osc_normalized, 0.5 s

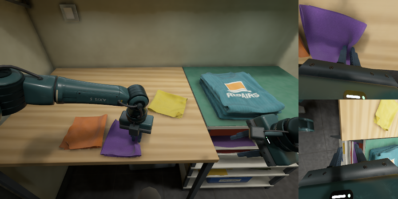R 359 -267 915, 39 25 -89, 87 21 44, 38. L 455 50 815, 2 6 -100, -18 -98 -6, 12. Base. Head 0 40. Camera 114 0 1298, 77 0 -64, 0 -100 0

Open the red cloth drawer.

[0.000, 0.000, 0.000, 0.000, 0.000, 0.000, 0.31, 0.005, 0.048, 0.173, -0.062, 0.009, 0.001, 1.00, 0.000, 0.000, 0.000, 0.000, 0.000]
